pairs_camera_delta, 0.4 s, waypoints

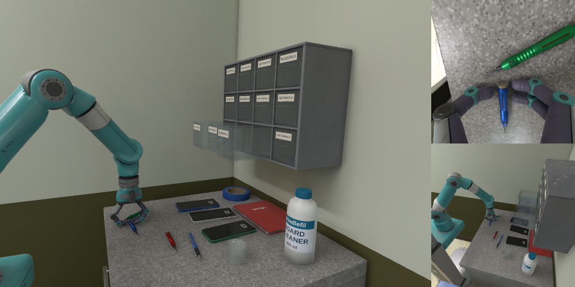R -266 252 782, -2 99 15, 84 -7 53, 21, tips 0 -19 108, 10 17 109, -10 17 109. Camera 372, 2 -99 -15

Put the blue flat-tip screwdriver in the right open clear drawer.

position x=+0 y=+2 z=+0 grip=-14 thumb thumb_x=+0 thumb_y=+7 thumb_z=+0 index index_x=+0 index_y=-8 index_z=+0 middle middle_x=+0 middle_y=-8 middle_z=+0
